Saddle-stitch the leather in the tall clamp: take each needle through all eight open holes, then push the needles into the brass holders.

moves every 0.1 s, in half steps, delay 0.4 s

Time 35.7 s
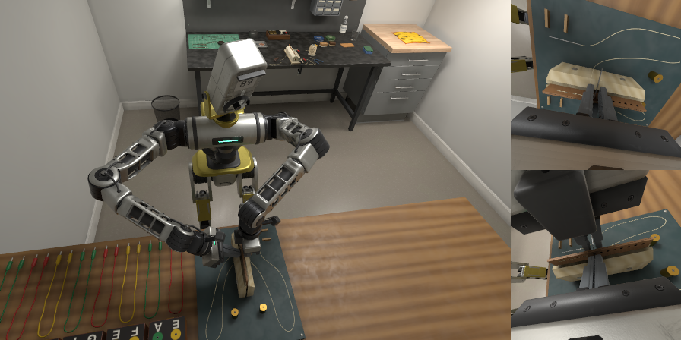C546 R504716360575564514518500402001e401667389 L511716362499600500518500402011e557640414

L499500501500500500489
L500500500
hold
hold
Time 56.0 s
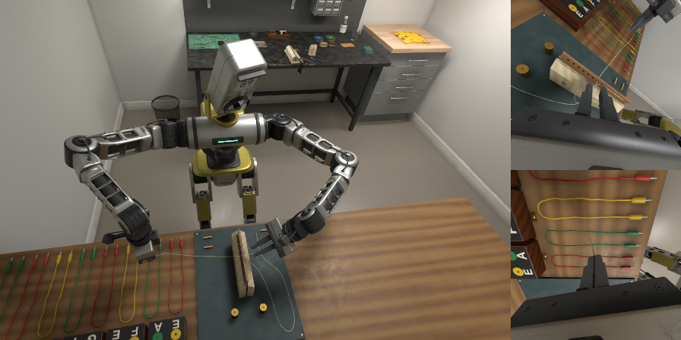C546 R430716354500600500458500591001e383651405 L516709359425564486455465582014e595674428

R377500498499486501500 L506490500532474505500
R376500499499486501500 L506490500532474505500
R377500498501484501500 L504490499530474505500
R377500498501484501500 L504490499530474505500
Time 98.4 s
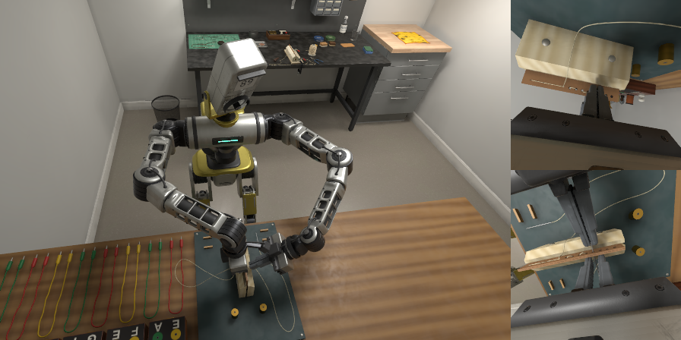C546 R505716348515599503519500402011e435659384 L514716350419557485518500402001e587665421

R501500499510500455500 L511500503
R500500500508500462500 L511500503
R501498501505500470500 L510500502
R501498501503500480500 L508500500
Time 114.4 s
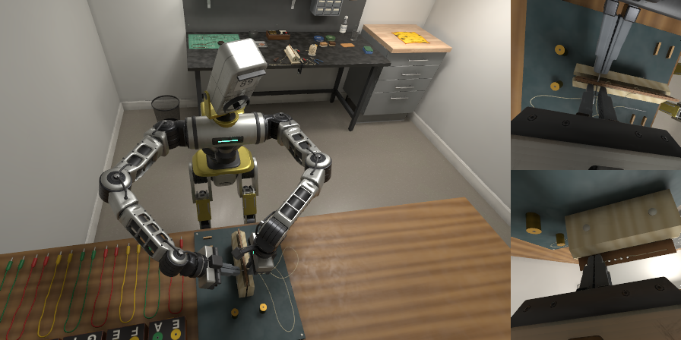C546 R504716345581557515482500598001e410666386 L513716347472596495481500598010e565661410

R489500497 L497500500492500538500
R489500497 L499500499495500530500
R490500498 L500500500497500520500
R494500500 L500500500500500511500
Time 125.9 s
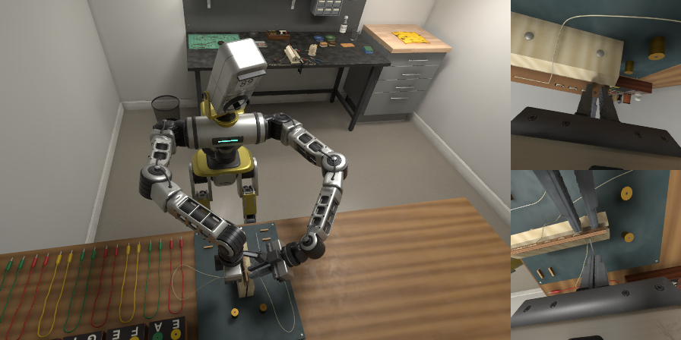C546 R498716341499600500519500402001e441658385 L513716344420558485518500402014e582667418

hold
hold
hold
hold
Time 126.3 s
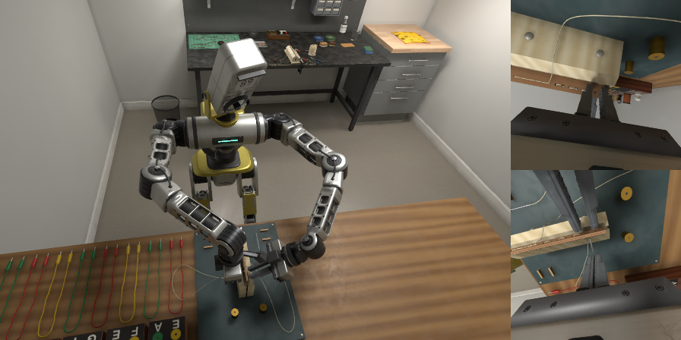C546 R498716341499600500519500402001e441658385 L513716344420558485518500402014e582667418

R503500500
R507500502501500499500
R510500502
R510500502
R510500502
R510500502
R510500502
R510500502
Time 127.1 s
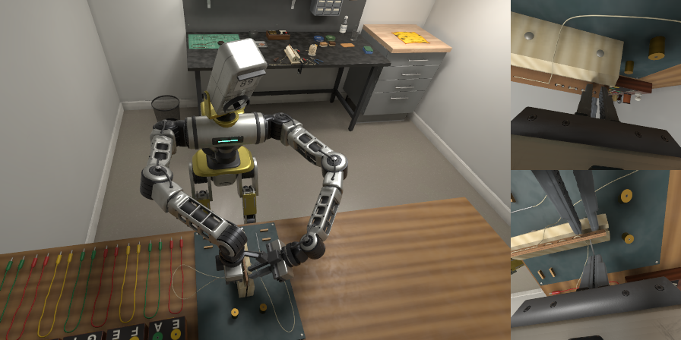C546 R499716341500600500518500402001e442658385 L513716344420558485518500402014e582667418

R510500502
R510500502
R510500502
R510500502
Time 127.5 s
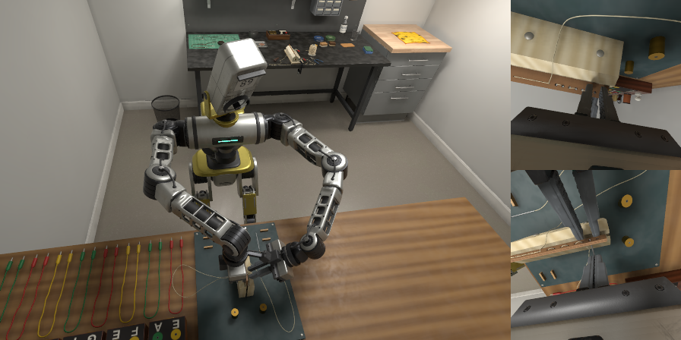C546 R502716341500600500518500402001e444658385 L513716344420558485518500402014e582667418

R510500502
R508500503
R508500503
R508500500
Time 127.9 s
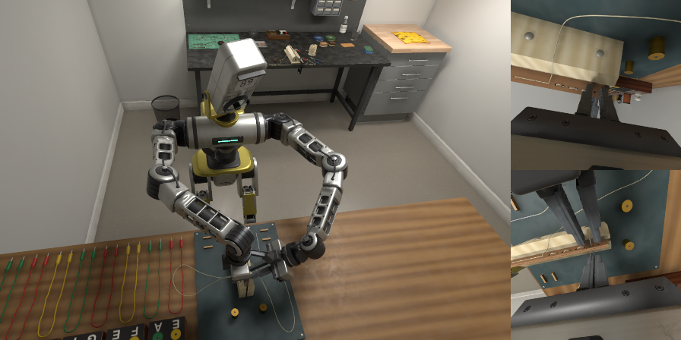C546 R504716342500600500518500402001e446659385 L513716344420558485518500402014e582667418

R506500500
hold
hold
hold
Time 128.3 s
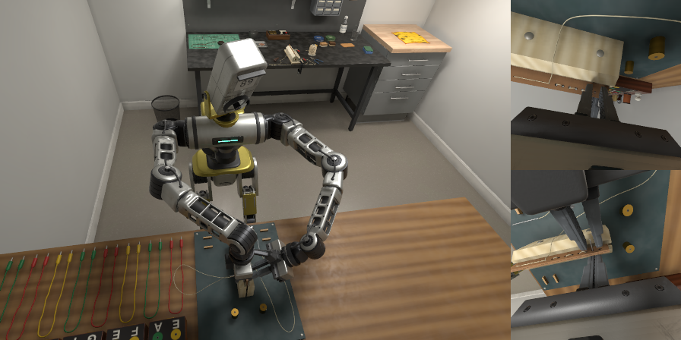C546 R506716342500600500519500402001e448659386 L513716344420558485518500402014e582667418

L500500500500500500486
hold
hold
L500500500
hold
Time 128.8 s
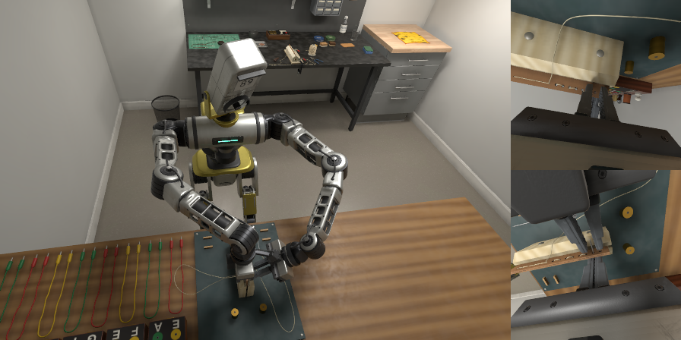C546 R507716342500600500519500402001e449659386 L513716344420558485518500402014e582667418

hold
R500500500500500500510
hold
hold
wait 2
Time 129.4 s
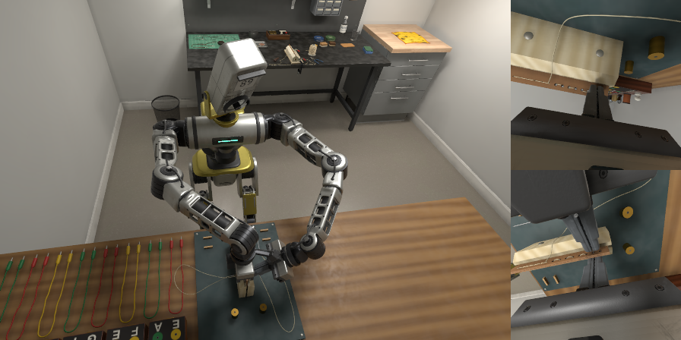C546 R507716342500600500518500402001e449659386 L513716344420558485518500402001e582667418

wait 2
R500500500500500494500 L503500500
R500500500502500487500 L507500502
R500500500505500479500 L510500502
R500502500507500469500 L510500502
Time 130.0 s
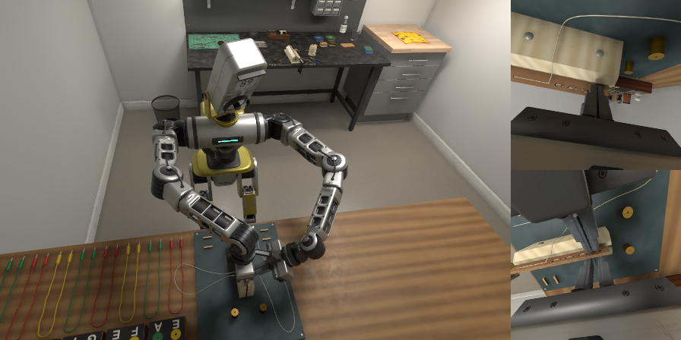C546 R507716342500600500518500402011e449659386 L513716344420558485518500402001e582668418

R500502500508500459500 L510500502
R500500500509500454500 L510500502
R500500500510500452500 L511500503
R501500501510500452500 L511500503
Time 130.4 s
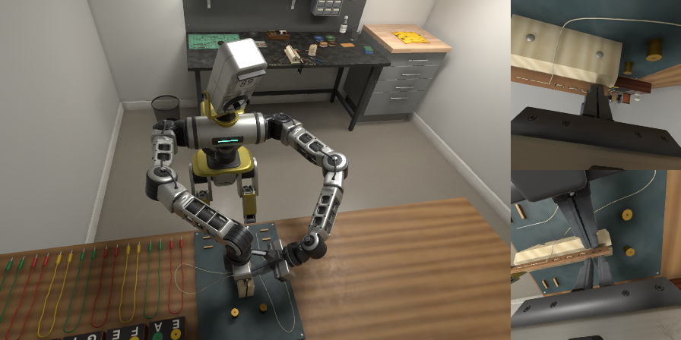C546 R507716342509600502519500402011e444660385 L515716344420558485518500402001e583668418

R501500501510500452500 L513500502
R501500499509500454500 L513500502
R501500499507500461500 L510500502
R501500501505500470500e473528506 L508500503
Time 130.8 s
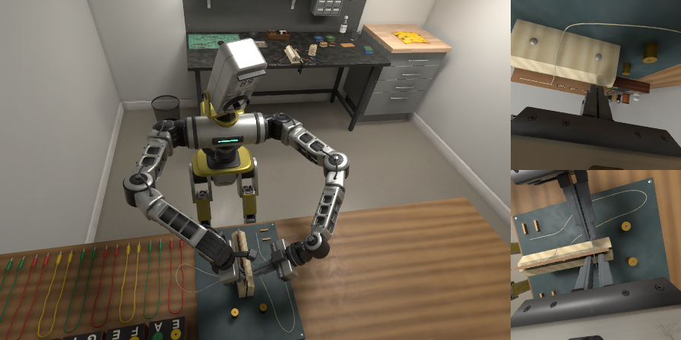C546 R507716342541591508519500402011e427666383 L517716344420558485518500402001e584668419

R501500501505500482500 L508500503
R500498500502500490500 L506500500
hold
R500500500 L500500500
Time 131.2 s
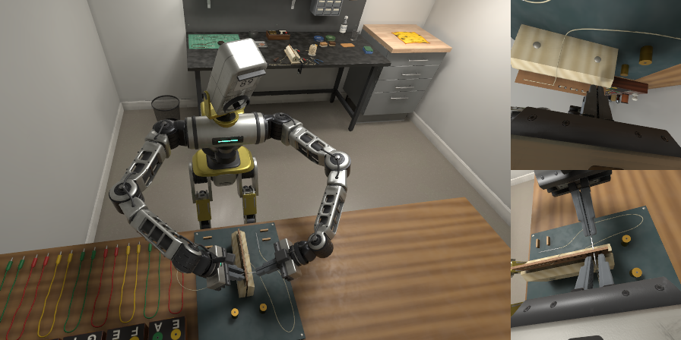C546 R507716342569571513518500402011e416677384 L519716345420558485518500402001e586668420

hold
hold
R500500500500500500489
hold
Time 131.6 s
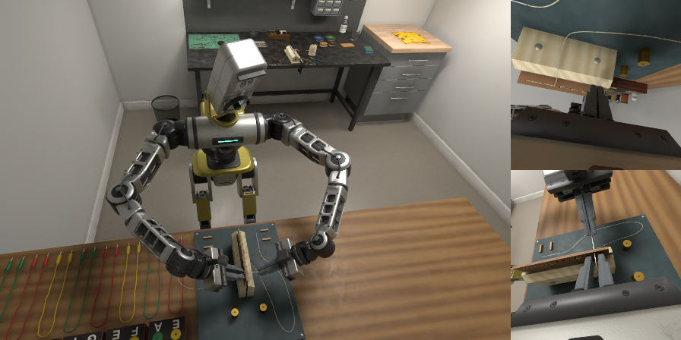C546 R507716342575564514518500402011e413680385 L521716345420558485518500402001e586668420

hold
hold
hold
hold
L500500500500500500510
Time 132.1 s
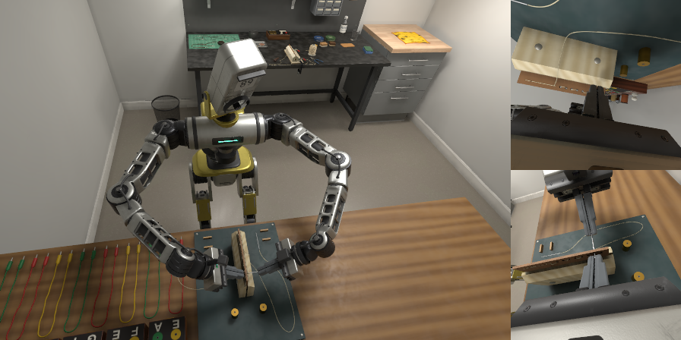C546 R507716342575564514519500402001e414680385 L521716345420558485518500402001e586668420

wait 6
L500500500500500494500
L497500500503500486500
L493500498505500476500e474456486
L490502498507500466500
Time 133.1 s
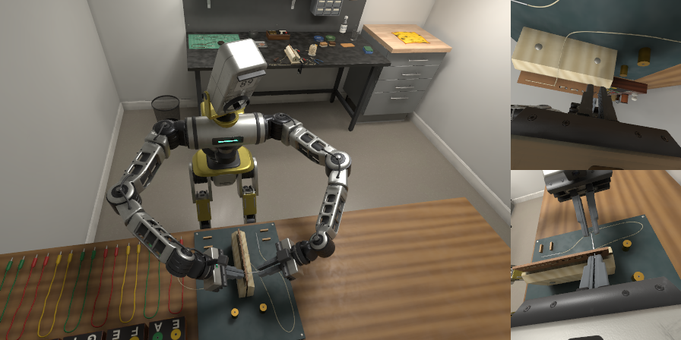C546 R507716342575564514518500402001e414680385 L521716345420558485518500402010e586668420

L490502498508500456500
L487502498510500449500
L487500498510500447500
L487500498510500447500e417466476
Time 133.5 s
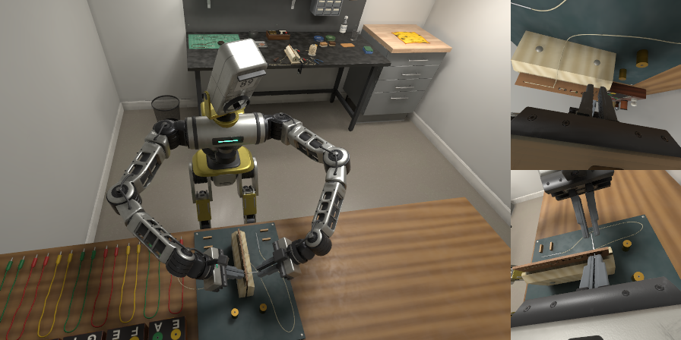C546 R507716342575564514519500402001e414679385 L520716345428568487518500402010e583663419

L489500497509500448500e417484476
L487500495509500451500e419500478
L487500498508500459500e427510481
L490500498507500469500e441514487
